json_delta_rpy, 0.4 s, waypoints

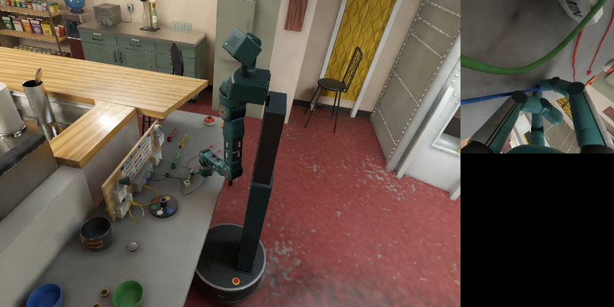R 226 -235 9, -2 -65 -76, -3 -76 65, 20, tips 0 29 104, 12 7 147, -11 7 148. Base. Camera -64 1150 1269, 9 -79 -61, -98 -18 8

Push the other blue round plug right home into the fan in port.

{"arm": {"position": {"x": 7.2, "y": -3.8, "z": 89.6}, "rotation": {"roll": 2.2, "pitch": -11.8, "yaw": 8.1}, "grip": 0.04, "thumb": {"thumb_x": 0.0, "thumb_y": 0.4, "thumb_z": 0.6}, "index": {"index_x": -12.6, "index_y": -7.2, "index_z": -8.2}, "middle": {"middle_x": 12.8, "middle_y": -7.3, "middle_z": -8.3}}, "base": {"forward": 0.1, "left": 0.0, "turn_left": 0.0}}
